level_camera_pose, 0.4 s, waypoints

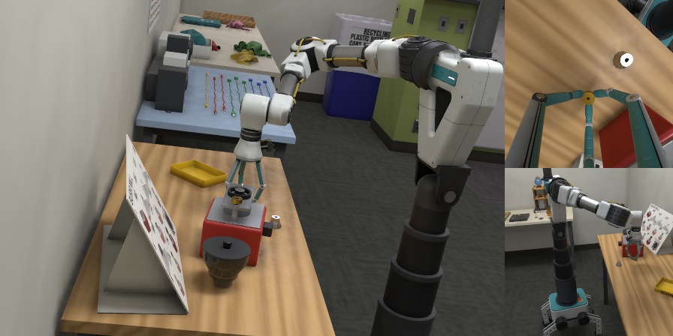R 68 720 1716, 0 100 0, 17 0 -99, 21, tips 0 -18 199, 14 7 199, -14 8 199. Base. Camera 772, 5 33 94, 99 -14 0
R517680679500600500517500401021t500500500i500500500m500500500 B500500500

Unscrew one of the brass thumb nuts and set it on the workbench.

R518689681500600500490500400007t500510497i488491495m511491496
